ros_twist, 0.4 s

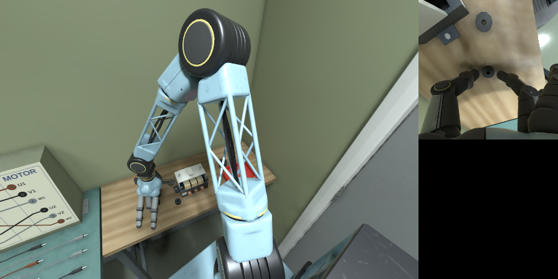R 512 91 884, 0 1 -100, -75 66 1, 38, tips 0 -32 176, 30 124 157, 0 29 178, -30 125 157. Camera 8 154 1648, 61 -44 -66, -59 -81 0

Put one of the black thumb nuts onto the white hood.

twist: {linear: {x: 0.000, y: -0.001, z: -0.023}, angular: {x: 0.00, y: 0.00, z: 0.00}}
gripper: {position: 0.038}
thumb: {thumb_x: 0.000, thumb_y: 0.000, thumb_z: 0.000}
index: {index_x: 0.000, index_y: 0.000, index_z: 0.000}
middle: {middle_x: 0.000, middle_y: 0.000, middle_z: 0.000}
ring: {ring_x: 0.000, ring_y: 0.000, ring_z: 0.000}
